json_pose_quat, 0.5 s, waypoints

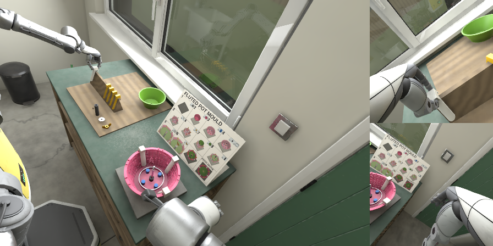R 450 -461 333, 0 0 -100, 100 0 0, 104, tips 9 -10 133, 25 112 135, 6 113 135, -11 113 131. L 596 623 128, 0 0 -100, -100 -5 0, 9, tips 16 -33 134, 16 -69 135, 7 -48 69, -11 -44 62. Base. Camera 237 -513 867, 55 46 -70, 77 -60 22
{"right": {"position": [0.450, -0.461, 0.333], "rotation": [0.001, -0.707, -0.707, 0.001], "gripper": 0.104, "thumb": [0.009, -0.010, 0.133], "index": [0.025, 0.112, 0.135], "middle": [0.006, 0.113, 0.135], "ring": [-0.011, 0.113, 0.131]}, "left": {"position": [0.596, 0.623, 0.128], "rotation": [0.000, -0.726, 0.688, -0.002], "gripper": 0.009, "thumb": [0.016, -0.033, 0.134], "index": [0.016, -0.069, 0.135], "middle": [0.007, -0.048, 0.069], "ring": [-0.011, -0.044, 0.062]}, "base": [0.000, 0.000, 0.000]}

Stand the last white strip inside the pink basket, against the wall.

{"right": {"position": [0.449, -0.462, 0.333], "rotation": [0.000, -0.707, -0.707, 0.001], "middle": [0.007, 0.113, 0.135]}, "left": {"position": [0.577, 0.549, 0.188], "rotation": [-0.001, -0.583, 0.812, 0.003], "gripper": 0.000, "thumb": [0.020, -0.068, 0.119], "index": [0.023, -0.035, 0.118], "middle": [0.007, -0.049, 0.067], "ring": [-0.011, -0.047, 0.060]}}
